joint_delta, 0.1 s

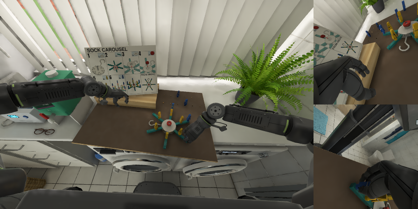R joints 74 60 -100 115 114 -58 -102, 359 -150 56, 16 19 -97, -73 68 2, 5, tips 12 30 105, 21 46 104, 6 48 104, -8 36 47, -19 35 43. L joints 103 60 -121 105 93 -33 -3, 524 220 124, 0 0 -100, -71 70 0, 36, tips 12 -15 104, 20 -63 105, 6 -64 105, -8 -34 55, -18 -33 50. Torso joints 807. Base. Head 2 49. Camera 129 4 584, 65 2 -76, 4 -100 0

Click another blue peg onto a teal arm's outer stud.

R489493496487495507491495t506532483i495485493m499487493r500500500l501499500 L500498501498502499498499t500500500m500500500r500500500l500500499 B500500500
